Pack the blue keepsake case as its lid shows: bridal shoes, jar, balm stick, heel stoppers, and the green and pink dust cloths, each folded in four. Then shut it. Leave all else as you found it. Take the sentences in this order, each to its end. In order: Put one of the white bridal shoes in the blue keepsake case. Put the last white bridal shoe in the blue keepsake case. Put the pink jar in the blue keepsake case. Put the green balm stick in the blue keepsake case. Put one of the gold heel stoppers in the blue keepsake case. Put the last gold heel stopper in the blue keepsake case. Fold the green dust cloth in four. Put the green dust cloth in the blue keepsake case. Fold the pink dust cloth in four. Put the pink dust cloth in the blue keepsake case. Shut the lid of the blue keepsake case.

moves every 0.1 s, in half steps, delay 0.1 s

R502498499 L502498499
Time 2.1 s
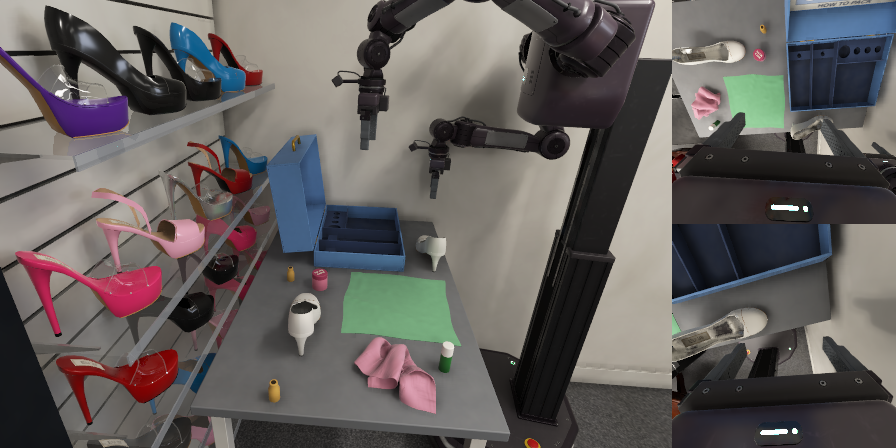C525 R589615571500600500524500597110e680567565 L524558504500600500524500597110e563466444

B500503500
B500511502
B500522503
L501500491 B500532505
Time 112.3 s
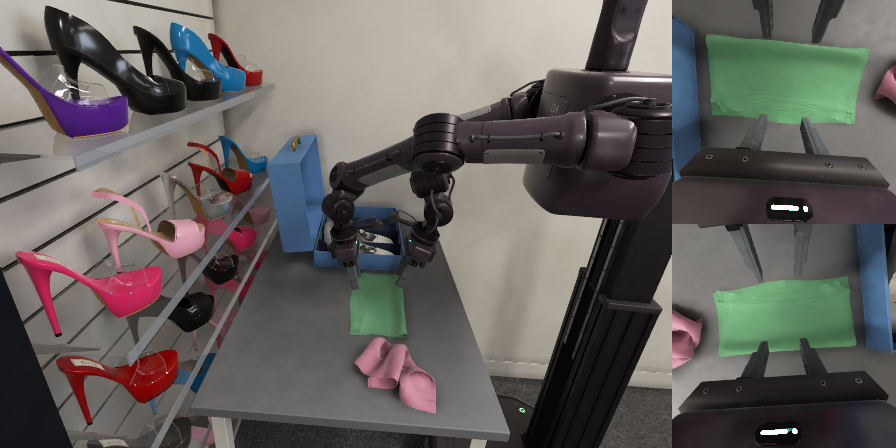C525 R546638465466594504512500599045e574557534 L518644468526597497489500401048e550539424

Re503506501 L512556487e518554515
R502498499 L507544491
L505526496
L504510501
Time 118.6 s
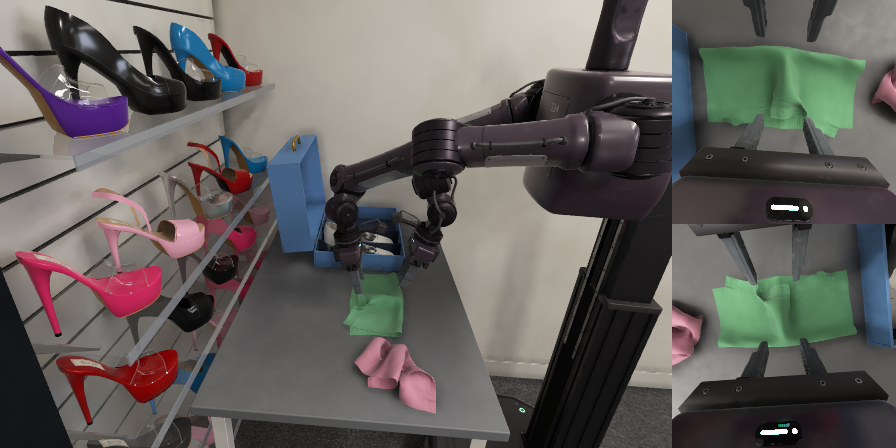C525 R547638465466594504512500599045e575559534 L520643466525597498489501401056e549539420

L504498499
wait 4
L504500501
hold
hold
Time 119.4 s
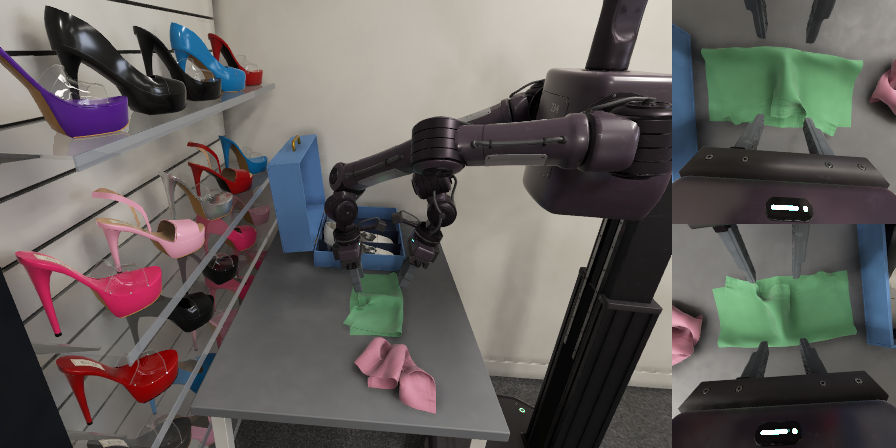C525 R547638465466594504512500599045e575559534 L520643466526597498489501401056e549539420

hold
L497514499500498500490
L493534498
L491552499
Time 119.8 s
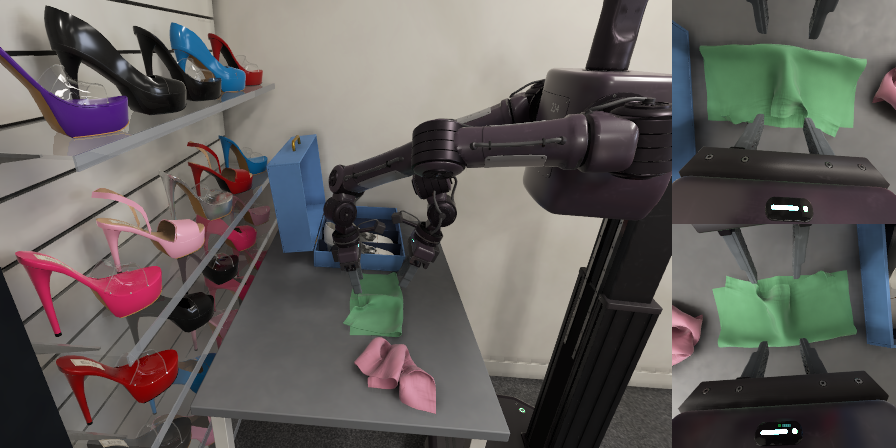C525 R547638465466594504512500599045e575559534 L519645466526597498489501401056e549540421

L491556499498500501500
L496544499
L500524500
hold
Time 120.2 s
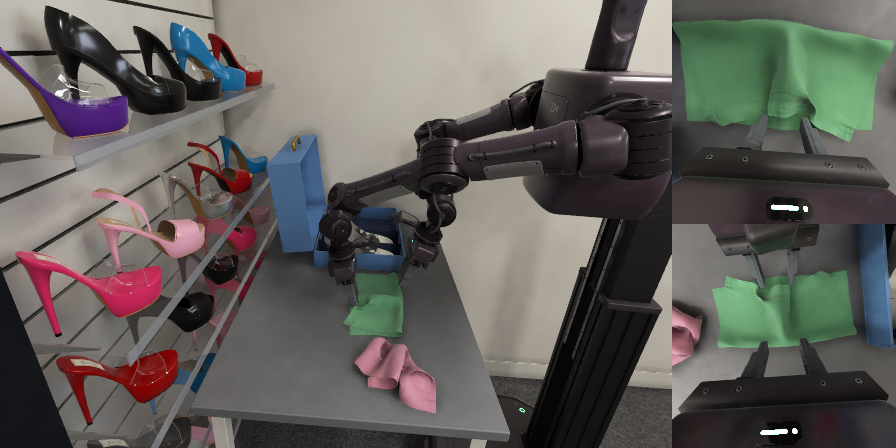C525 R547638465466594504512500599045e575559534 L517656467526596497489500401046e556551431

R502500499
hold
L505502496500500500490
L507502495500500500490
L507502495500500500490
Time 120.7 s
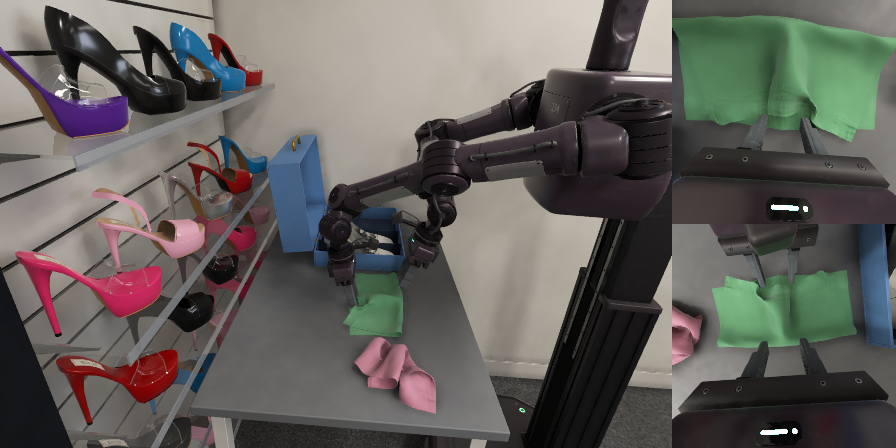C525 R547638465466594504512500599045e575559534 L517656467526597497489500401046e557552433

hold
L507502495500500500490
L507502495500500500490
L506502494500498500490
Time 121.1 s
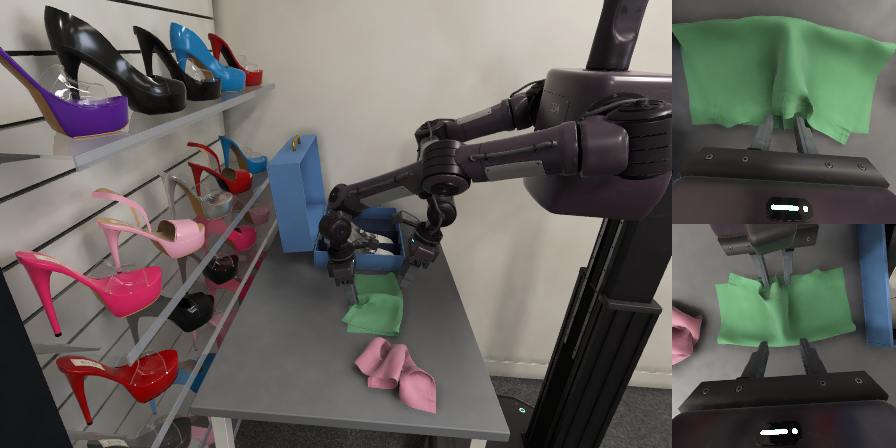C525 R547638465466594504512500599045e575559534 L517656467526597497489500401027e557552433

L506502494500498500490
L506502494500500500491
L507502495500500500491
L507502495500500500495
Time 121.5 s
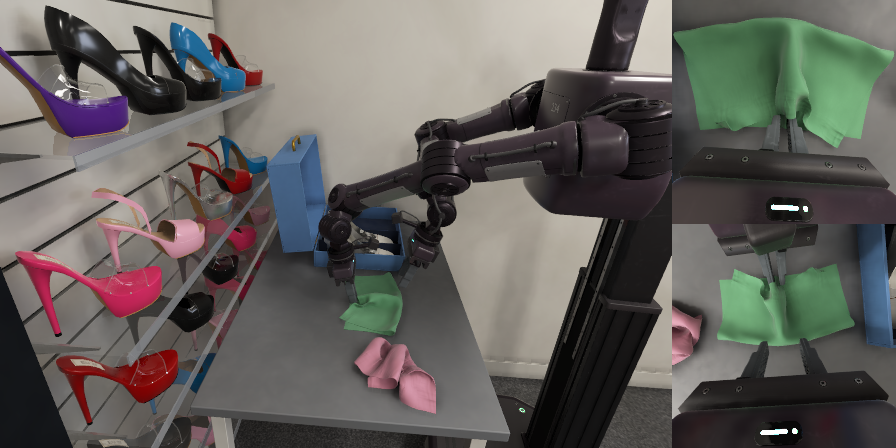C525 R547638465466594504512500599045e575559534 L517656467526597498490500401007e557552432

hold
L507500495
L507488495
L506472494
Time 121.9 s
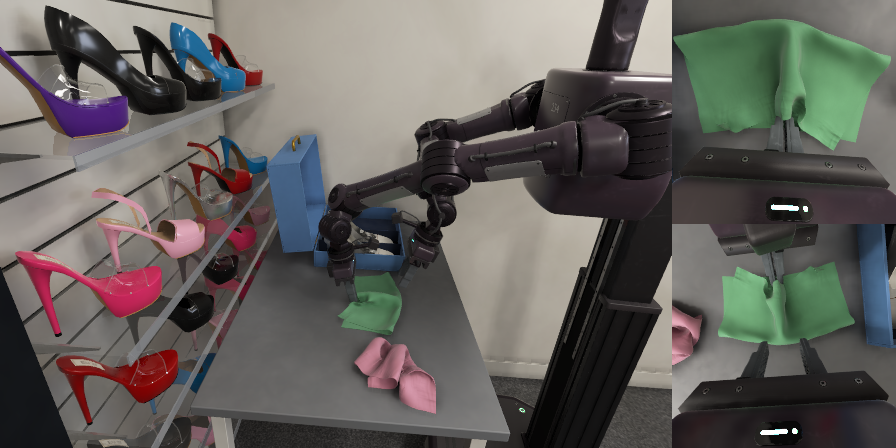C525 R547638465466594504512500599045e575559534 L517656467526597498490500401003e557552432

L506450494
L507436495
L507442495
L507458495
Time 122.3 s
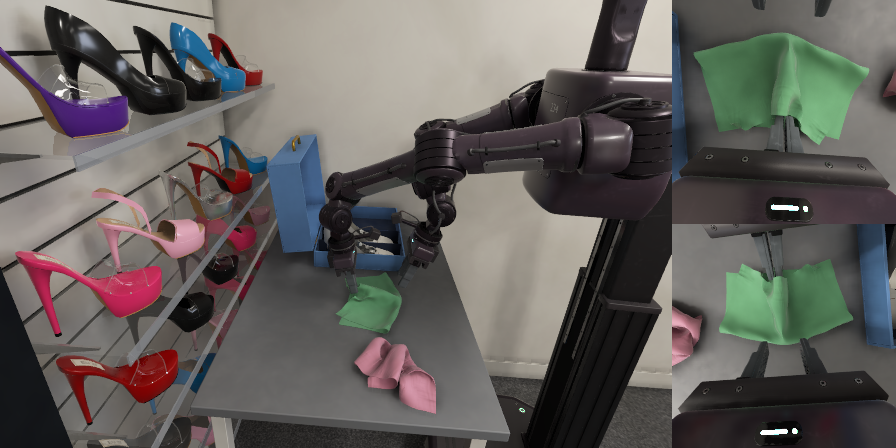C525 R547638465466594504512500599045e575559534 L517647467525597498490500401003e551544426

L506478498
L504492499
hold
hold
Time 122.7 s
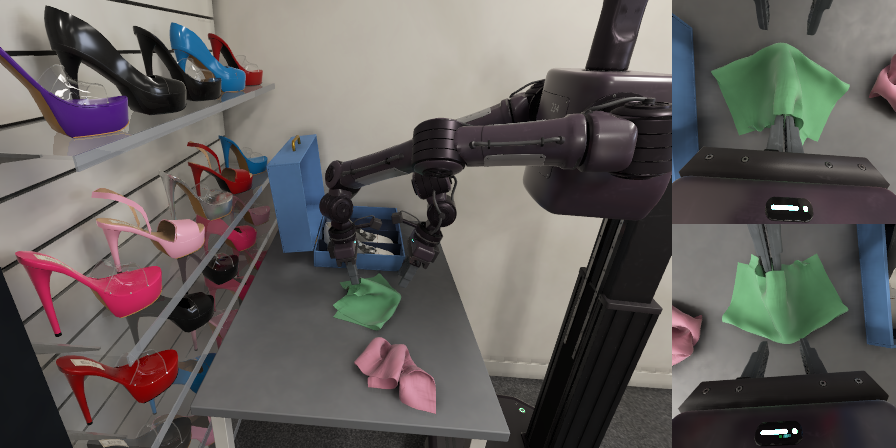C525 R547638465466594504512500599045e575559534 L517641467526597498490500401003e550540423

hold
R499498498
R485502499501500502500
R466508499502500506500
R442516499501500508500
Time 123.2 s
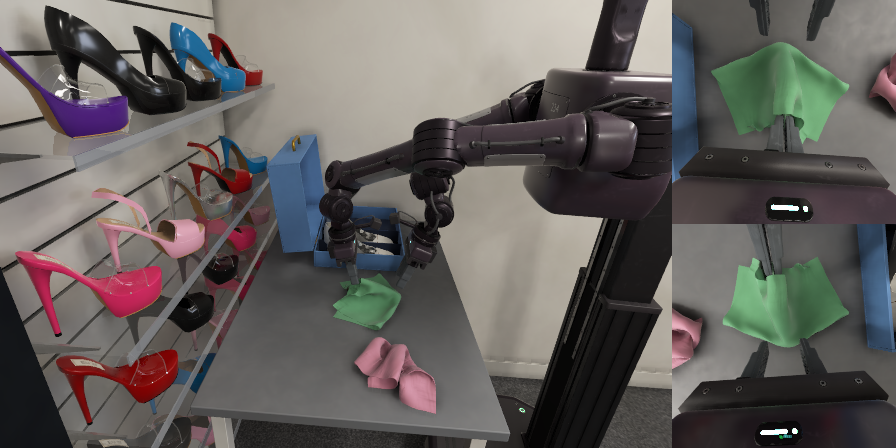C525 R544639465465593504512500599045e575559534 L517641467526597497490500401003e550540423

R427522498501498510500
R436530499501498510500
R456538501500498506500
R471544502
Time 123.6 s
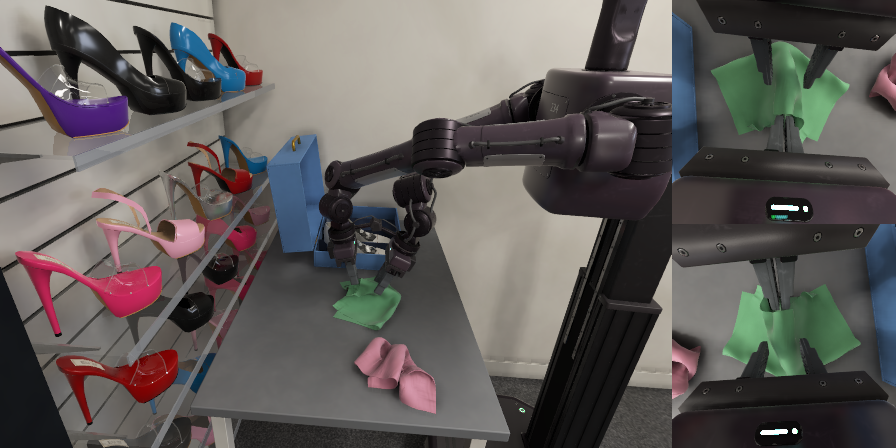C525 R530645465459591505511499599045e575560532 L517642467526597497490500401003e550540423

R477544502
R484536502
R490526501e497502491
R497514499
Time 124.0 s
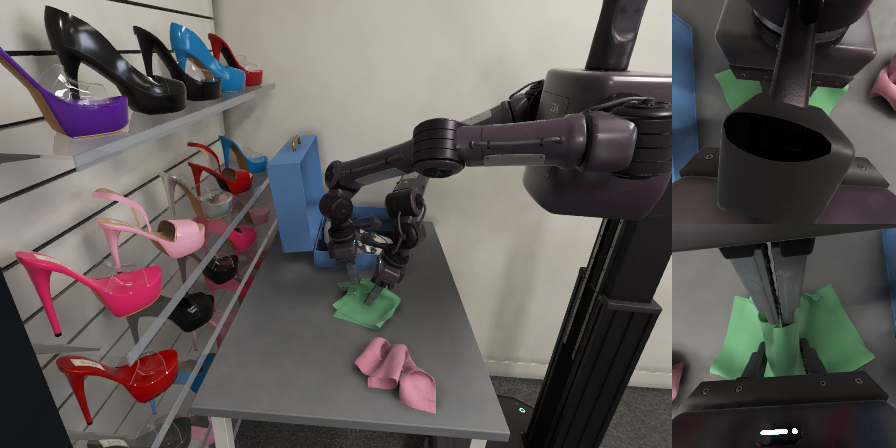C525 R525654465459591505511500599045e575562530 L517641467526597498490500401003e550540423

hold
hold
R503498501500500500490
R503498501500500500490
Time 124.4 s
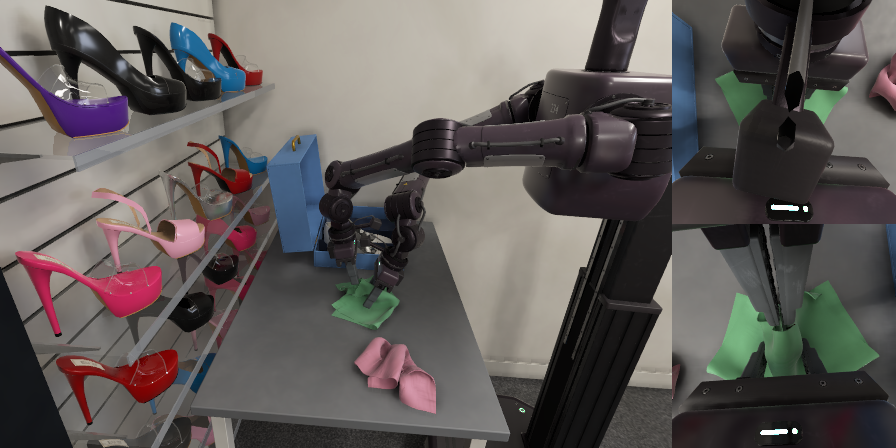C525 R525655465458591505510500599045e575562529 L517641467526597498490500401003e550540423

R502498499501500502490
hold
R502500499500500500490
R502500499500500500490
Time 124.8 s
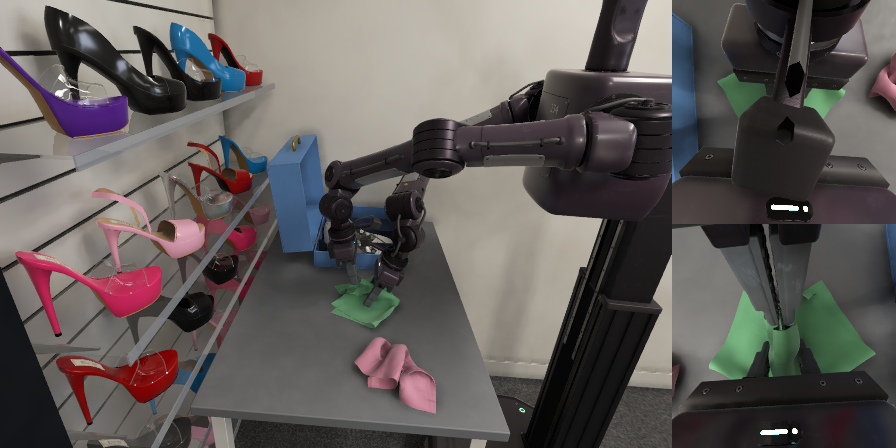C525 R525655465458591505510500599035e575562530 L517641466526597498490500401003e550540423

R502498499500500500490
R503498501500500500490
R503498501500500500490
R502498499500500500490
R502498499500500500490
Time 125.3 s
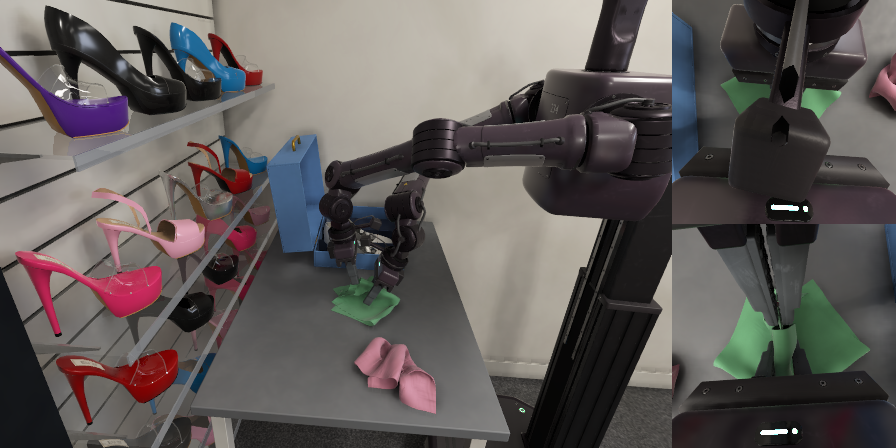C525 R525655466458591505510500599020e575562530 L517642467526597498490500401003e550540423

R502500499500500500493
R502500499500500500495
R502498499500500500495
R502498499500500500495
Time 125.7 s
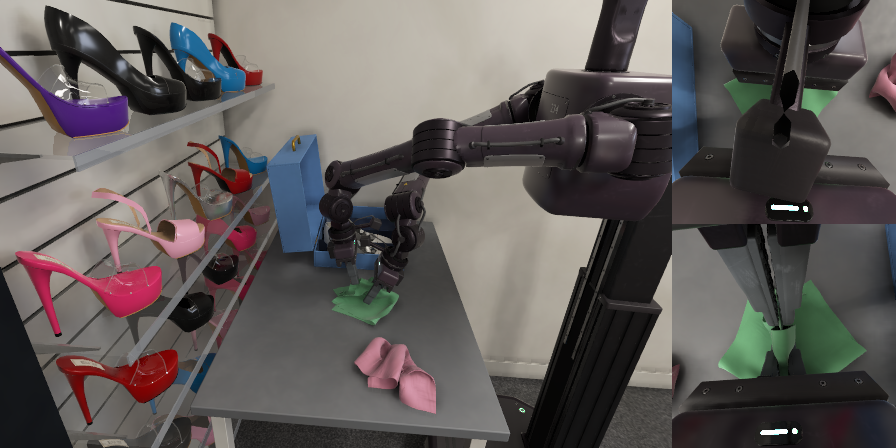C525 R525655465458591505510500599010e575562530 L517642467526597498490500401003e550540423

hold
hold
L504498499500500500517
hold
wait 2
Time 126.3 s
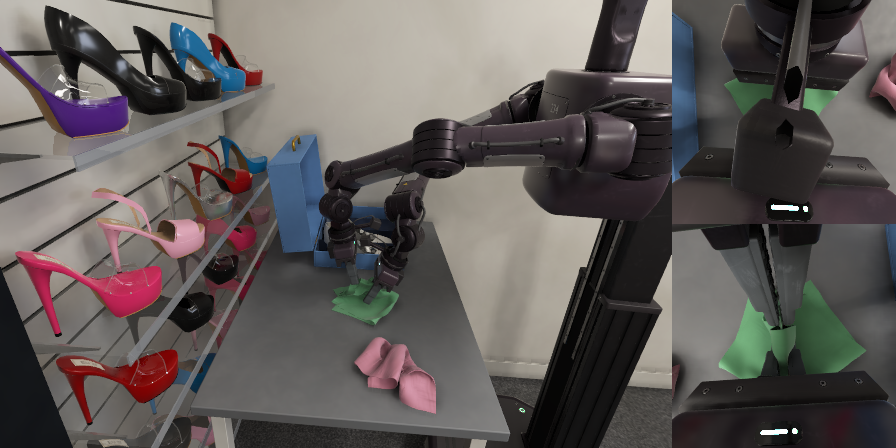C525 R525655465458591505510500599010e575562530 L517642467526597498490500401003e550540423

hold
hold
L503494497
L499474498
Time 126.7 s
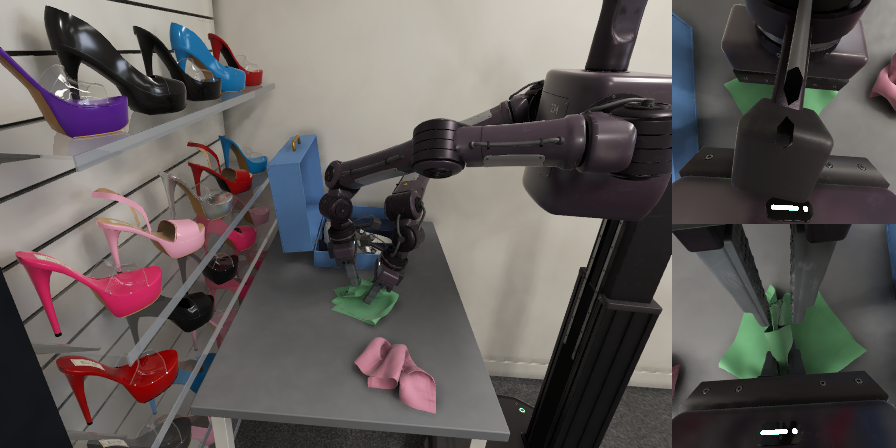C525 R525655465458591505510500599010e575562530 L517641467526597497490500401020e550540423

L495454493
L503446471499496503500
R502496499 L515448448499492503500
R504486499501500496500 L529462422501488504500
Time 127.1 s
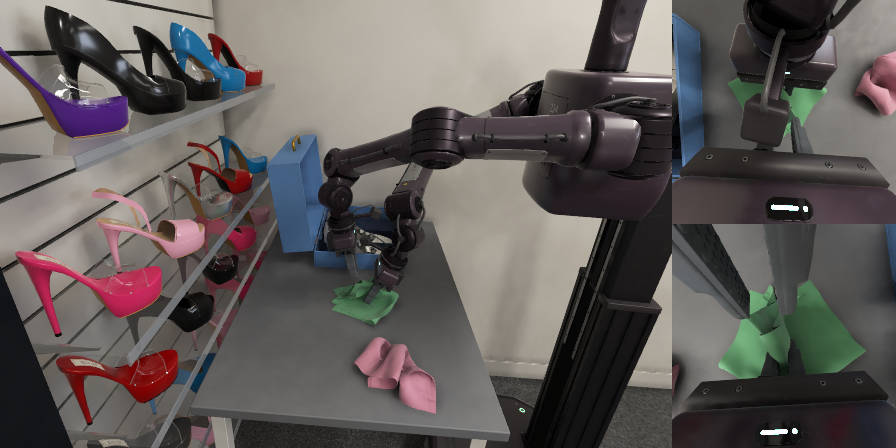C525 R525655466458591505510500599010e575562530 L516632463525597498492500400020e548534418

R504474501499498492500 L541476407502486506500e490472370
R507458502500496487500e494480506 L548482402500486506500
R506444506499494485500e490480508 L548484402499486504526e515484382
R510442509500494481500e487478507 L549492404499484504500
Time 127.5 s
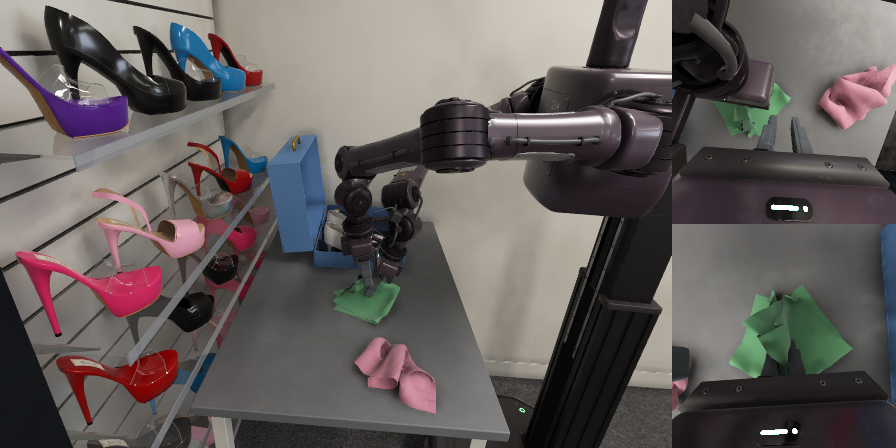C525 R526648466465593503508499600010e574559531 L525627443520598501502500400020e546528389

R506436511500494481500 L545494405500482506500
R510438509500494481500 L546506403498480507500
R509438507500494481500e486458497 L544512404498478507500
R509438507500494481500e480440492 L545520405499476509500
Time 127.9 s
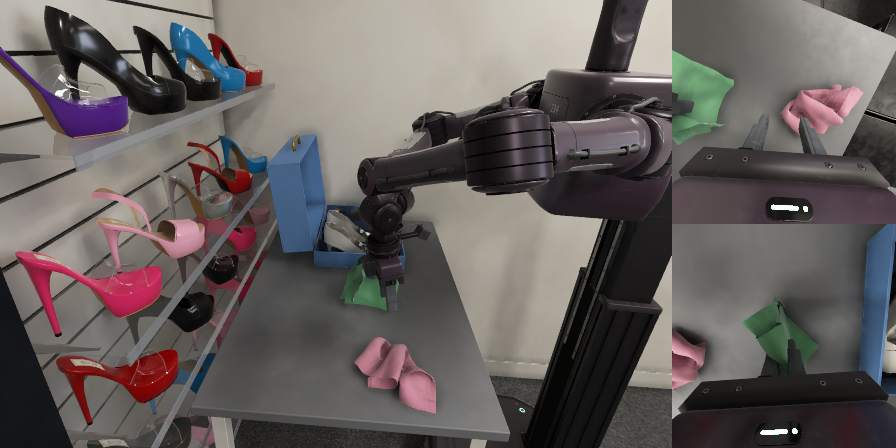C525 R527635468478598501503499600010e572553532 L534627421515599503517500401046e554527363

R507438508500494481500e480430490 L543526406497474510500
R507438508500494481500e483428489 L543530406497472510500
R508440510500494481500e487430488 L542530404498472511500
R509452507499496485500e492444488 L543528406498474511500e586510431
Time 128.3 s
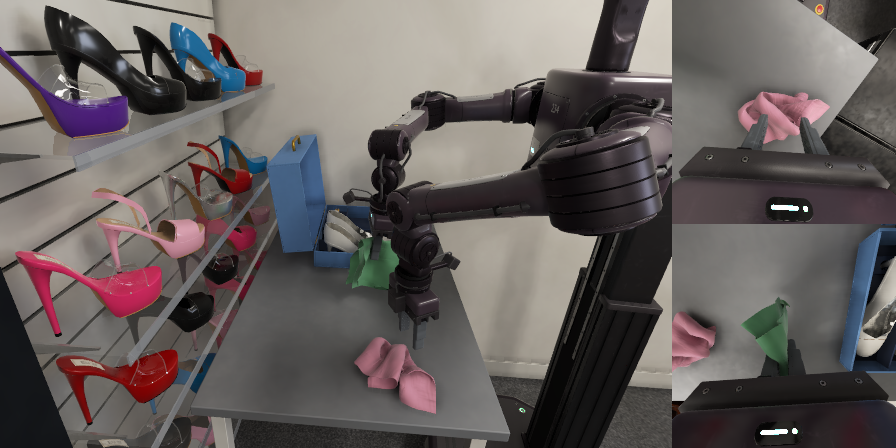C525 R528622469492600500498499600010e569539531 L543633400507600504536501407046e569529344

R506466506499498490500e495458491 L542526409497474510500
R504482505 L533520427499478509500
L526516448500486506500e563514473
R501500504500500500500 L514508474499492503500e532512489
